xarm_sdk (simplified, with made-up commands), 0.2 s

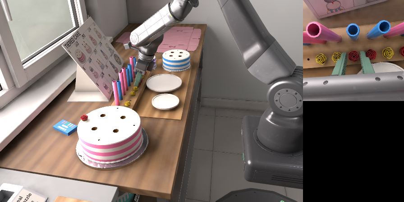R 620 -261 58, 34 1 -94, 1 -100 0, 30. Base. Camera 282 734 612, 23 -81 -53, -97 -24 -6
arm.set_servo_cartesian([619.5, -261.3, 57.6, -179.9, -19.9, 0.6])
arm.set_gripper_position(230)
base.move(0.0, 0.0, 0.0)

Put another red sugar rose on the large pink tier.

arm.set_servo_cartesian([619.3, -262.0, 49.6, -179.9, -20.0, 0.6])
base.move(-0.1, 0.1, 0.0)
